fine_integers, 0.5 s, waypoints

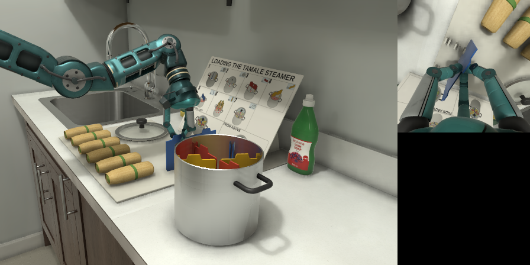R 309 -514 98, 0 0 -100, 81 59 0, 1, tips 0 -12 152, 6 3 152, -7 4 151. Camera -593 -561 449, 94 0 -35, 1 -100 2
30874,-51438,9774,-14293,-27936,-2,150,0,-1172,15222,592,342,15238,-744,430,15138

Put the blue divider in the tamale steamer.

30503,-51586,13588,-14047,-28049,-6,1705,0,1042,13957,-1773,-1038,13198,1676,-1024,13300
